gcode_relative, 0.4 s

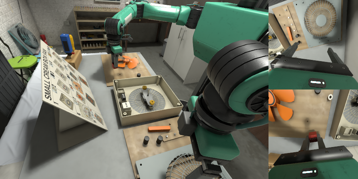R 653 -234 914, 0 0 -100, -4 100 0, 27. L 687 350 1016, 0 1 -100, 57 82 1, 110. Base. Camera 874 393 1302, -39 -64 -66, -89 45 8

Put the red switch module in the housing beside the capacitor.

T1 G91 G1 X14.6 Y89.5 Z0.8 A-0.1 B-0.4 C-6.7 S0.3
T2 G91 G1 X0.0 Y0.3 Z-0.1
